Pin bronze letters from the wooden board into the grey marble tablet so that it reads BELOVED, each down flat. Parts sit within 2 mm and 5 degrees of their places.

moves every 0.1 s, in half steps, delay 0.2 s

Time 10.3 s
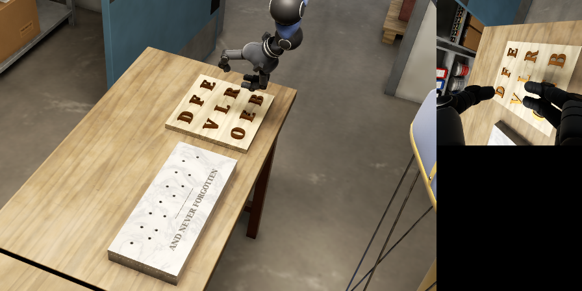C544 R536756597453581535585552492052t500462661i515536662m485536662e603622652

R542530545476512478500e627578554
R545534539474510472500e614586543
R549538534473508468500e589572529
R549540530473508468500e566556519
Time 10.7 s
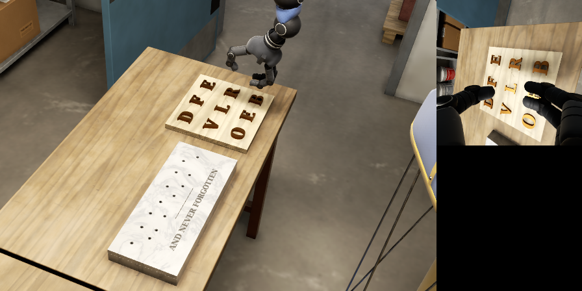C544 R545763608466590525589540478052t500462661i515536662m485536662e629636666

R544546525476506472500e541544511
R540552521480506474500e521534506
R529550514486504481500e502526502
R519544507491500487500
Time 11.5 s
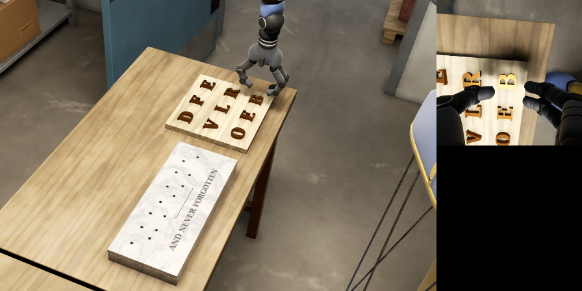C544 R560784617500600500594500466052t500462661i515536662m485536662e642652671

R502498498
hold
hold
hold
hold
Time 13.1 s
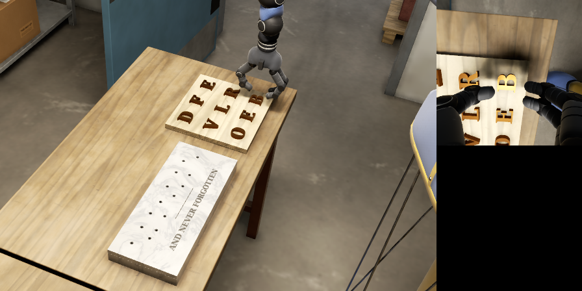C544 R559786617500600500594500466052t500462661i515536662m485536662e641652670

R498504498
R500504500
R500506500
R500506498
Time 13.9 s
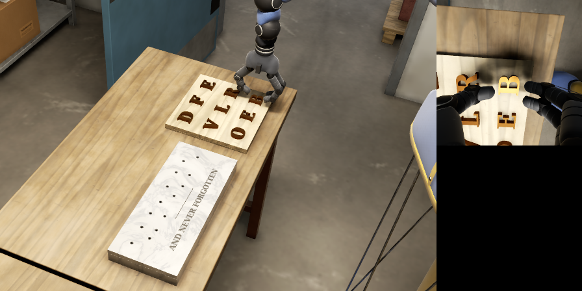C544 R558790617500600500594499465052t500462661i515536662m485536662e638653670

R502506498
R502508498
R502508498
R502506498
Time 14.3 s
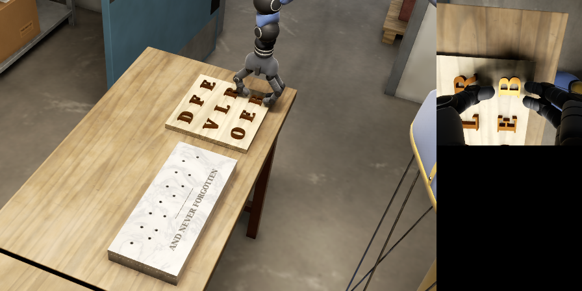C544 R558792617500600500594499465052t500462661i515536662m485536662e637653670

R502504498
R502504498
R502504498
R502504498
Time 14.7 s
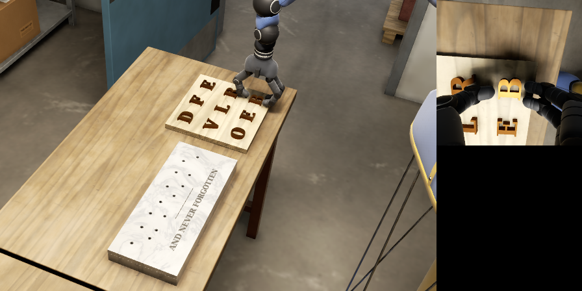C544 R558794617500600500594500465052t500462661i515536662m485536662e636654669

R502504498
R502502498
R502496498
hold
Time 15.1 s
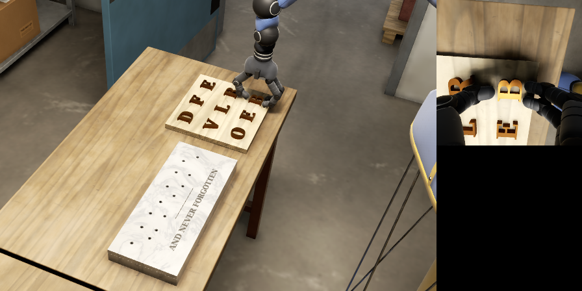C544 R558796617500600500594500465052t500462661i515536662m485536662e636654669

R502496498
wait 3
R502494498t500501499i500499500m500499500
R502492498t500503498i500497499m500497499
Rt500504498i500496498m500496498
Rt500505498i500495498m500495498
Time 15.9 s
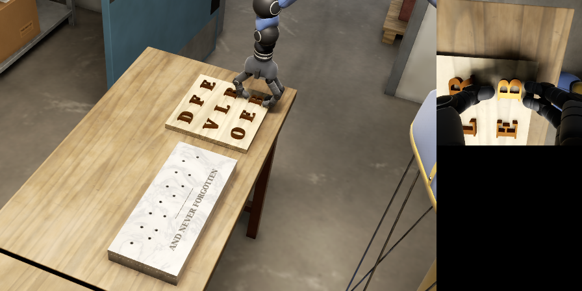C544 R558795617500600500594500465051t500463661i515536662m485536662e636654669

hold
R502496498i500495500m500495500
Rt500505500i500495500m500495500
Rt500506500i500495500m500495500
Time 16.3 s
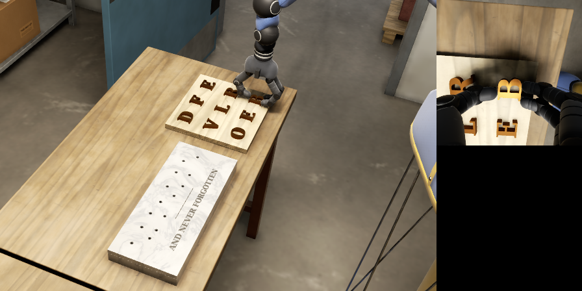C544 R558795617500600500594500465041t500468658i515531660m485531660e636654669

Ri500495500m500501500
Rt500500499i500499499m500499499
Rt500502498i500496498m500496498
Rt500505497i500494497m500494498
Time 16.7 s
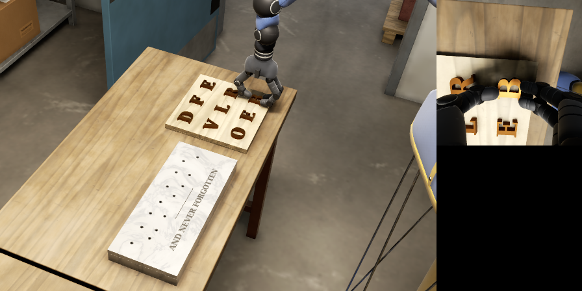C544 R558795617500600500594500465035t500471659i515528661m485528660e636654669

Rt500507497m500494498
Ri500494497m500493498
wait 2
R502494498i500493498
R502492498
R502490498
R502486498
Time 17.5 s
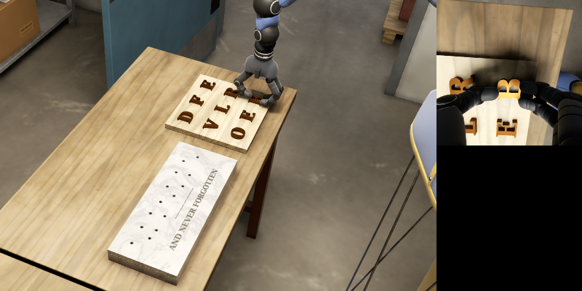C544 R558795617500600500594500465035t500470659i515527660m485528660e636654669

R502482498
R502478498
R502474498
R502474498
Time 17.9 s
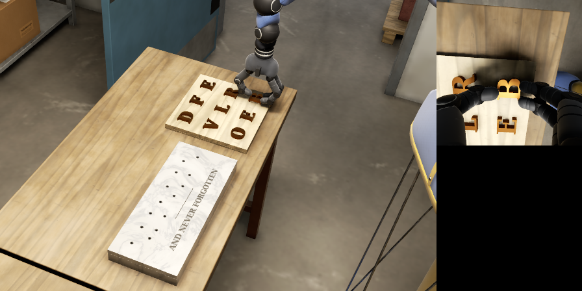C544 R558793617500600500594500465035t500470659i515527660m485528660e638654670

R500478498
R502484498
hold
hold
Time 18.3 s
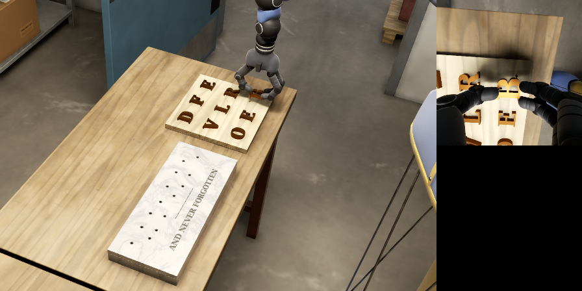C544 R558788617500600500594500465035t500470659i515527660m485527660e639653670

hold
R500486496
R497472492502502502500
R492460479504502506500
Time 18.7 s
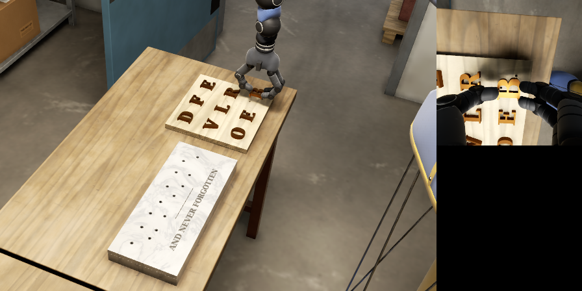C544 R558787617500600500594500465035t500470659i515527660m485527660e640653670

R487452461507500509500
R473448438511498517500
R464452421514500525500e463502493
R461458411515500531500
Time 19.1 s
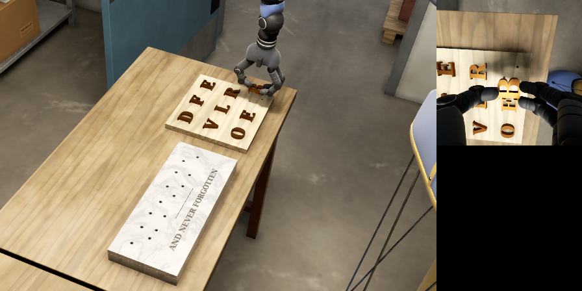C544 R555779612495600503593506464035t500470659i515527660m485527660e640652670

R460466407513500533500
R458472407511498533500
R458476405507498532500
R456478403500498526500e421496470
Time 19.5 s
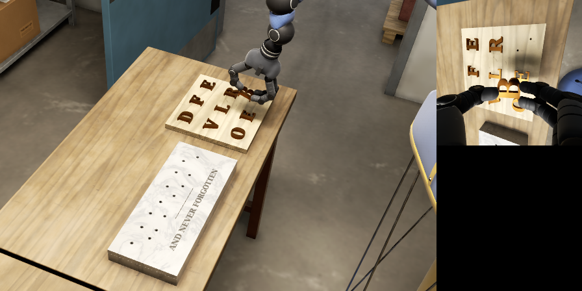C544 R546771593472595513589531466035t500470659i515527660m485527660e628651667

R456480405495498518500e419490466
R454482405493498511500
R454484405490498505500
R452486404490496503500
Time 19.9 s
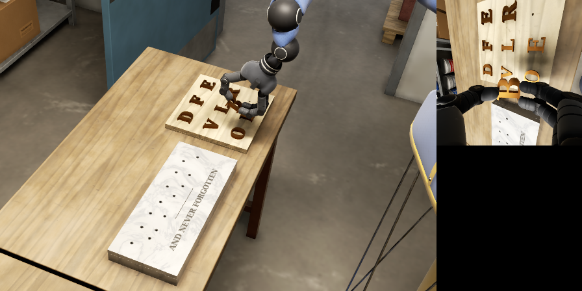C544 R536767572456589513583545467035t500470659i515527661m485527660e607649659

R452488404490496505500e426494454
R454490405490498505500
R454490405490498503500
R456492405490496503500
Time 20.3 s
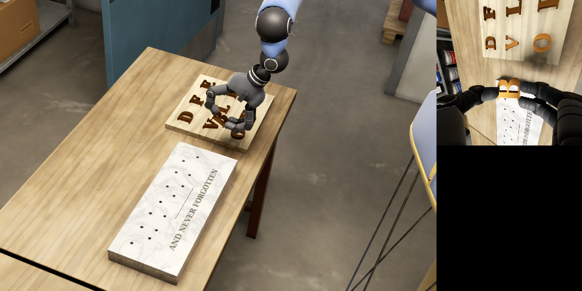C544 R525765551454588506582545466035t500470659i515527661m485527660e588648647

R454492407490496503500t500508497i500494497m500494499e440504451
R454492405492498503500e441502442
R452492404492498503500e441506441
R454496403492498503500e450512446
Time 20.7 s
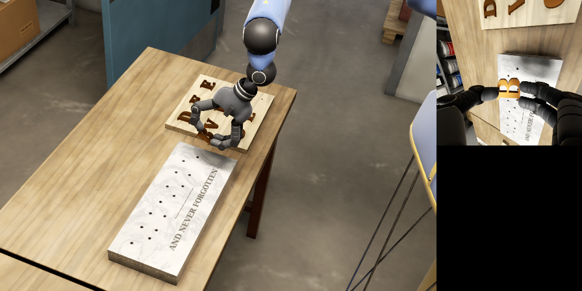C544 R514764531453588499582544464035t500470659i515527660m485527660e572647634

R454500405490498501500e452514446
R452498405492498499500e453512440
R454504407494498494500e451514434
R450498406495498488500e448502424
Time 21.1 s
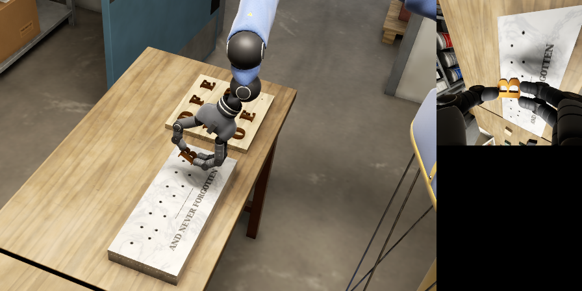C544 R504764510453588493583542462035t500470659i515527661m485528661e558648619

R450502404498498480500e447504412
R450502406500498474500e446500402
R448506402504498470500e445504386
R448510408506500469500e446508372
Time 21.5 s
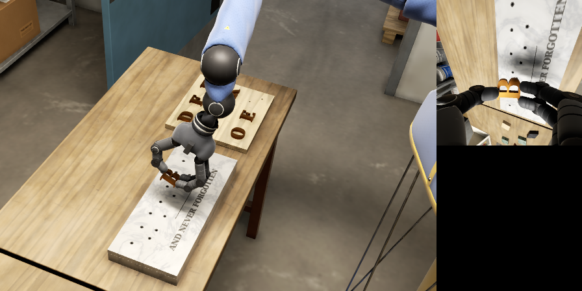C544 R493766489463593491587531463035t500470659i515527661m485528661e546649600

R450514406507500467500e449510360
R457516417510500471500
R464518427508500475500e469502366
R476528446507500481500e479496387
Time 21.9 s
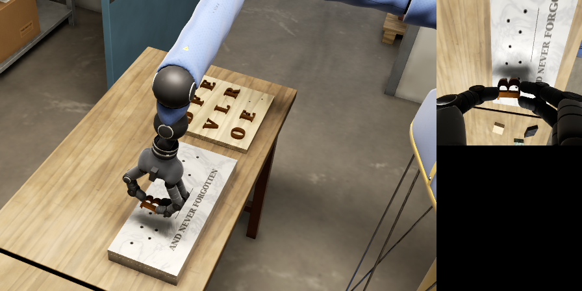C544 R482769469487599495593510464035t500470659i515527660m485528661e535650572

R481522465505500490500e487500419
R491518483
R500520494
R502514498500500500500
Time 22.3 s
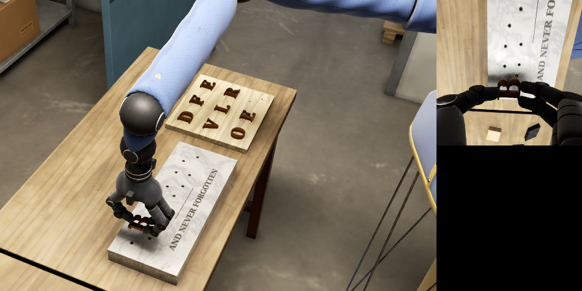C544 R477775459500600500593500464035t500470659i515527660m485528661e530649548

R502510498
R502510498
R502506498500500502500
R504504498
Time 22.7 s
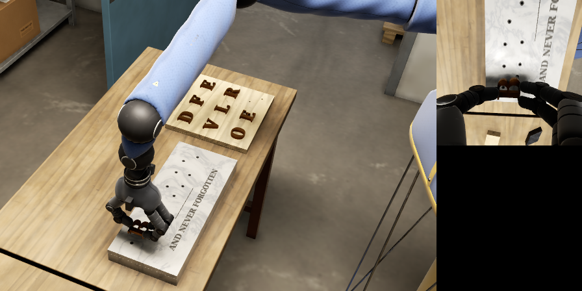C544 R477779459501600500593499464035t500470659i515527660m485528661e529652546

hold
R502500500
hold
hold
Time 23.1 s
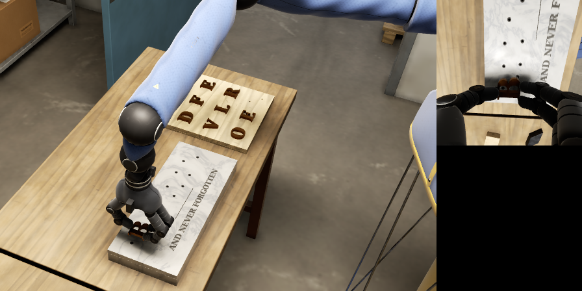C544 R477780459500600500593500464035t500470659i515527660m485528661e529653546

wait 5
R504498498
R506502496
R506506494500502500500
R504508494
R504508494
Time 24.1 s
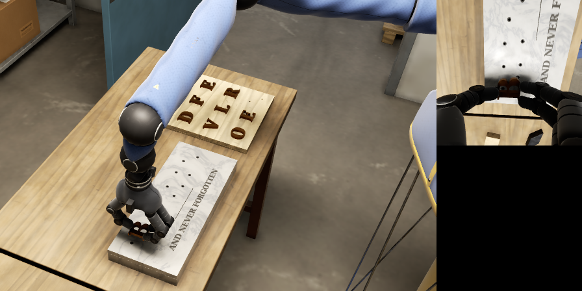C544 R478780459500600500593500464035t500470659i515527660m485528661e529653546

R504506496
R504506496
R504506496
R504508498
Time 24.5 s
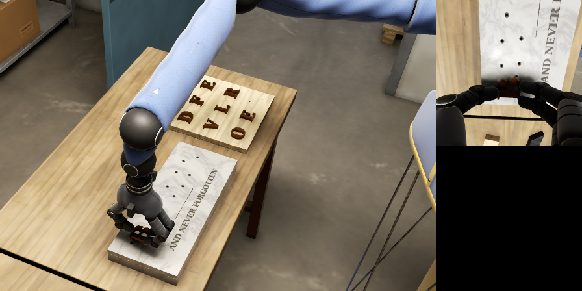C544 R478783458500600500593500464035t500470659i515527660m485528661e529655545

R502508498m500493497
R502508498
R502508498
R502510498
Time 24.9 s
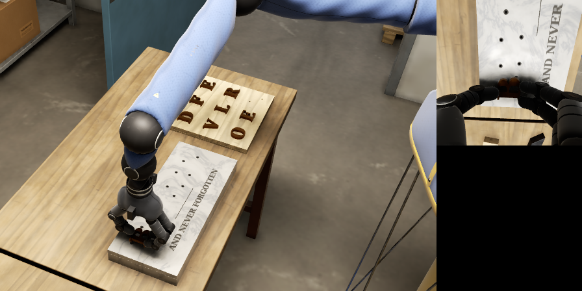C544 R478785457500600500593500463035t500470659i515527660m485528661e529656545

R502510498
R502506498
R502504500
R502502500
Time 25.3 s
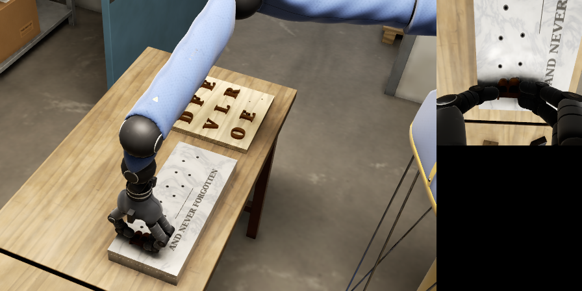C544 R478788457500600500593500464035t500470659i515527660m485527661e529658544

R502504498
R502504498
R502498498
hold
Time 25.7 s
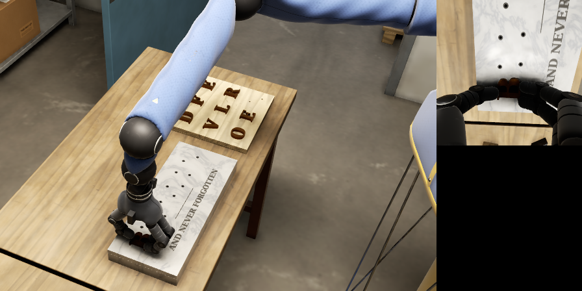C544 R478789457500600500593500464035t500470659i515527660m485528660e529659544

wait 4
Rt500507497i500495498m500495498
Rt500503498i500498499m500498499
Rt500499500i500501500m500501500
Rt500498500i500502500m500502500
Rt500496500i500504500m500504500
Rt500495500i500505500m500505500
Rt500494502i500508502m500507502
Ri500506502
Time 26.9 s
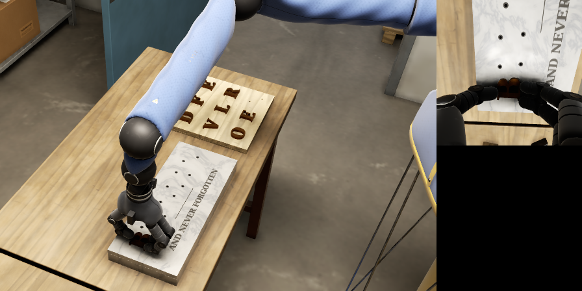C544 R478789457500600500593500464039t500468659i515529660m485529660e529659544

hold
R502496500
hold
hold
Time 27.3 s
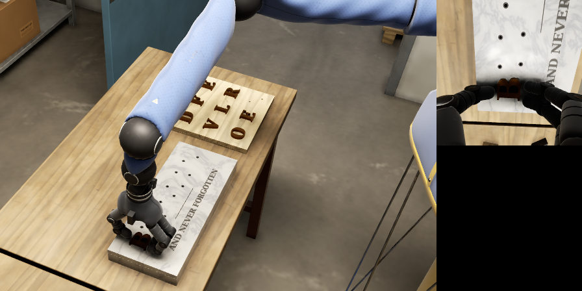C544 R478789457500600500593500464051t500462661i515536662m485536662e529659544

hold
R504486498
R504474500
R511460511498500504500
R520452528497500510500
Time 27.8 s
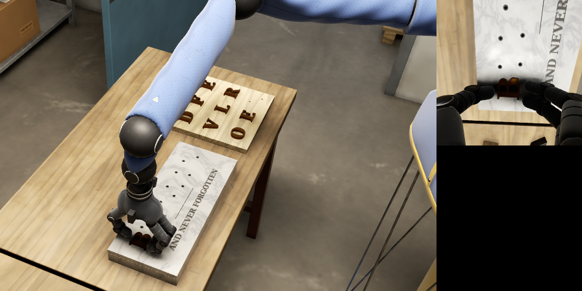C544 R478787457500600500593500463051t500462661i515536662m485536662e529658545

R535454557495500516500
R546462579494500523500
R555472592492500529500e540478647
R557478592490500531500
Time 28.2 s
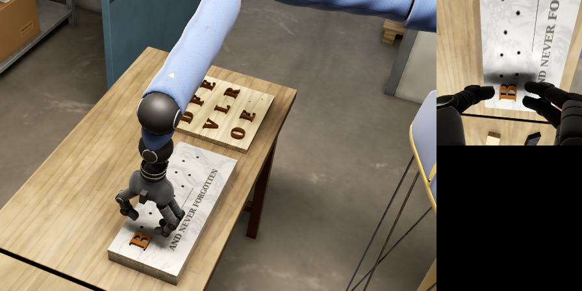C544 R483778467490599497593508463052t500462661i515536662m485536662e531652558

R557482590492500531500
R557488590496500530500
R557492592498500528500e559506616
R555492592500500524500e561502606
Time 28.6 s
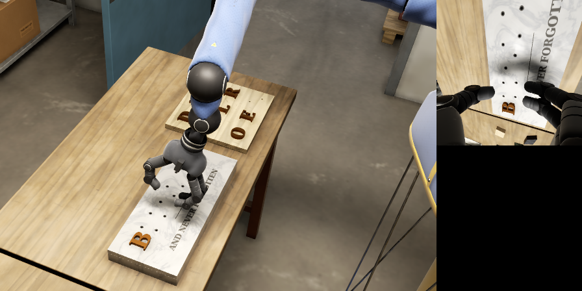C544 R494774487467594491588528462052t500462661i515536662m485536662e541648589

R556494594503500516500
R556496594507502507500
R552494592508502503500e554494574
R552496592510502499500
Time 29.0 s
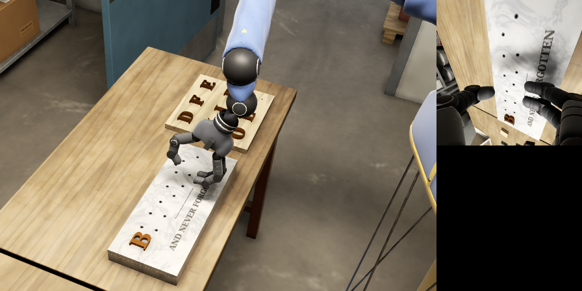C544 R505772508452588492583542462052t500462661i515536662m485536662e553649612

R553498590510502497500
R554500592510502497500
R554500592510502497500e566496567
R554502592510502495500e571494565
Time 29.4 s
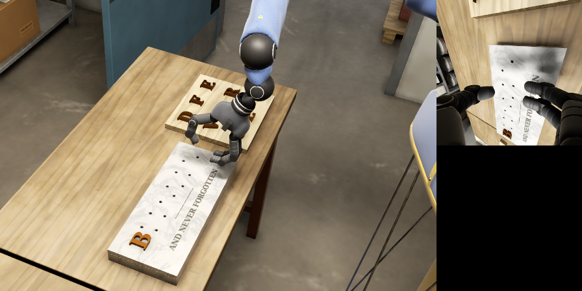C544 R516772529452588498582544464052t500462661i515536662m485536662e566648628

R551502590512502495500e573500560
R551504590512502497500e579504560
R552506592509502493500e585506563
R552508592507502487500
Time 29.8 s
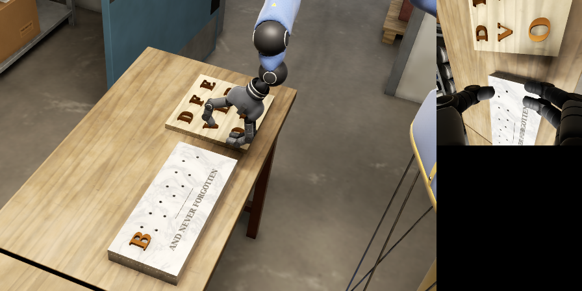C544 R527773550454589505583545466052t500462661i515536662m485536662e581647642

R550508592504502480500e599520562
R550514592502502470500e592520553
R546516593497502466500
R543518589495500462500
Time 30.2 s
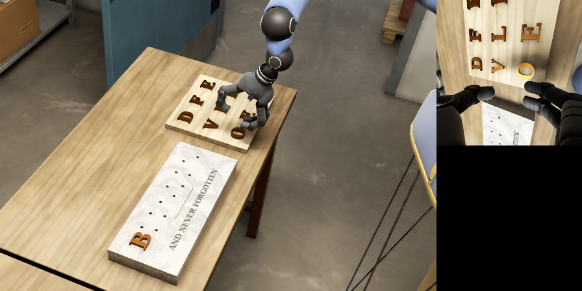C544 R538775571465593509587536467052t500462661i515536662m485536662e601649655

R540522577491500465500
R535526567489500469500
R526532550492500477500
R517532531495502484500
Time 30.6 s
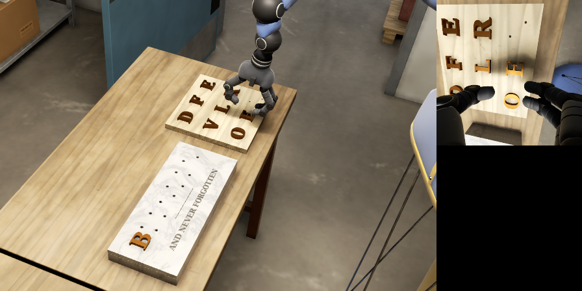C544 R548781590490599504593511466052t500462661i515536662m485536662e617651663

R507526513497502492500
R504518504e494502498
R504508498
R502500498
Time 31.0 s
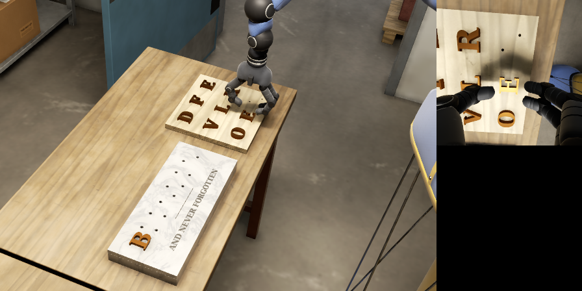C544 R551788596500600500594500465052t500462661i515536662m485536662e620653665

hold
hold
R502498498
hold
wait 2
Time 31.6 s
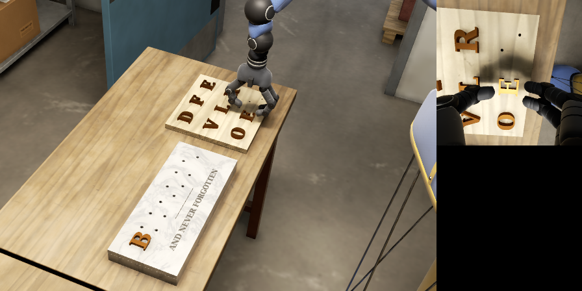C544 R551789596500600500594500465052t500462661i515536662m485536662e620653664

R500502496
R498508494
R498514494
R500518496
R502520498
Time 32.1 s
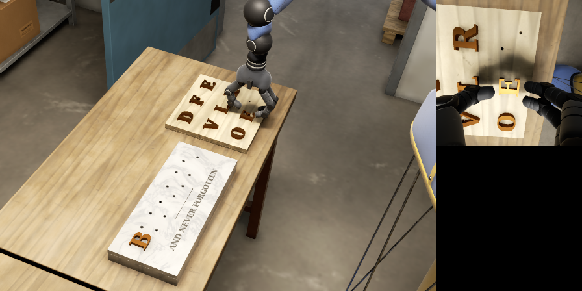C544 R550790596500600500594500465052t500462661i515536662m485536662e618653664

R502516500
R502508500
R502502498
hold
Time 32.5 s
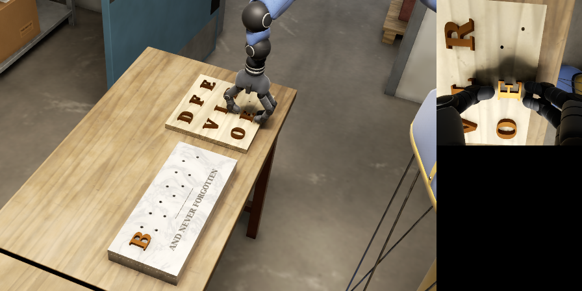C544 R550795596500600500594500465052t500462661i515536662m485536662e617655663

R502498498
Rt500505498i500496498m500496498
Rt500506498i500495498m500495498
hold
Ri500496499m500496499
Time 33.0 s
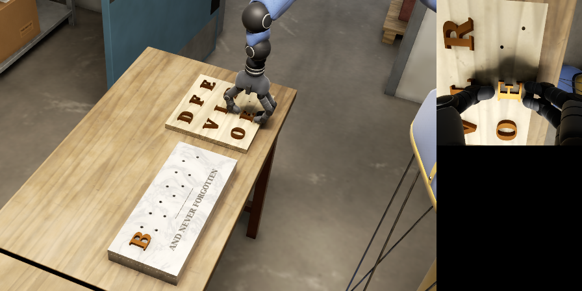C544 R550795596500600500594500465050t500463661i515535662m485535662e617655663

Ri500495500m500495500
Rt500508500i500495500m500495500
Rt500506500i500495500m500495500
Rt500500499i500499500m500499500
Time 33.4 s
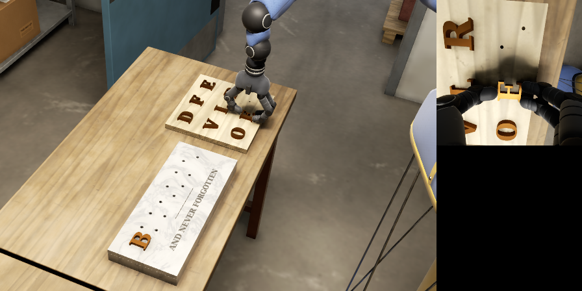C544 R550795596500600500594500465040t500468659i515530660m485530660e617655663

Rt500502497i500497498m500497498
hold
Rt500503499i500497499m500497499
R502498498
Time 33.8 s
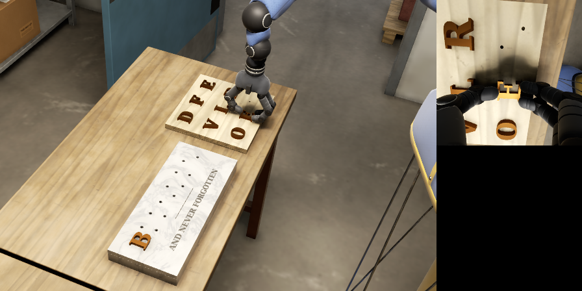C544 R550795596500600500594500465036t500469659i515528660m485528660e617655663

hold
Rt500504499
Rt500504498
hold
Rt500505498i500496499m500496499
hold
R502498498t500506498i500495499m500495499
hold
R502496498t500507497i500494498m500494498
hold
Rt500509496i500493498m500493498
R502496498
R502494498
R502492498
R502490498
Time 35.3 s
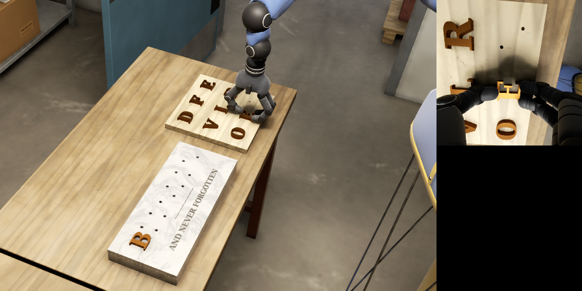C544 R550795596500600500594500465036t500470659i515527660m485527660e617655663

R502486498
R502482498
R502478498
R502474498
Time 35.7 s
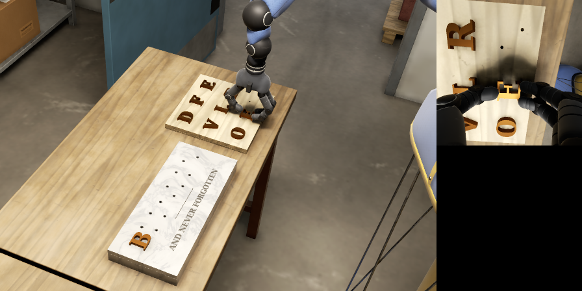C544 R550793596500600500594500465036t500470659i515527661m485527660e617655663

R502474498
R500480498
R502486498
R502490498
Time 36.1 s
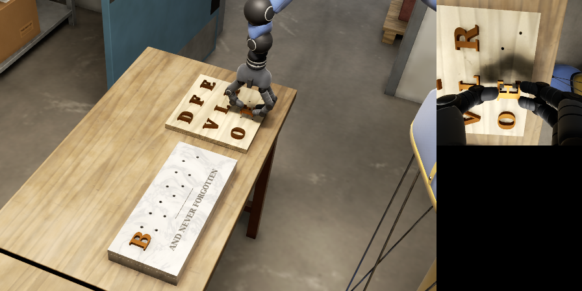C544 R550788596499600500594500465036t500470659i515527661m485527660e619654664

hold
hold
hold
R502486496
R499474492
